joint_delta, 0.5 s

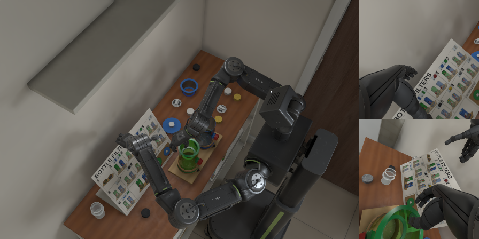R joints 106 1 -97 100 75 -65 60, 419 163 219, -3 -10 -99, 71 70 -9, 32, tips 13 17 105, 20 62 105, 5 62 106, -8 34 56, -18 33 50. L joints 120 64 -103 94 95 -67 14, 564 319 332, 0 0 -100, -96 29 0, 81, tips 13 19 99, 18 -98 99, 3 -98 101, -11 -98 98, -23 -94 81. Torso joints 705. Base. Camera 21 826 1704, 28 -45 -85, -85 -53 0

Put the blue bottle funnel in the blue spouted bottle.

R484660508537538549324504t500498500i500502500m500502500r500500499l500500500 L499501499502499502501500t500500500i500499499m500500500r500501500l500498498 T502 B500500500
